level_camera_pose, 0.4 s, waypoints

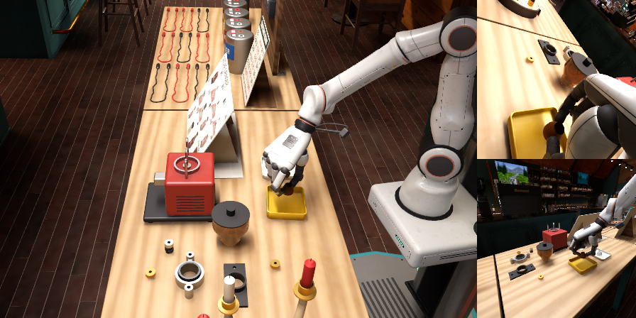R 181 933 1099, -1 100 0, -71 0 -71, 14, tips 24 40 156, 26 88 157, 9 64 89, -15 61 79, -31 60 72. Base. Camera 1780, 2 60 80, 100 -4 0
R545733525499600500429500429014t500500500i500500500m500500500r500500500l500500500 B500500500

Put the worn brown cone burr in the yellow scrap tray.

R544744525499600500429500429000t501515494i502486493r500501500l501499501
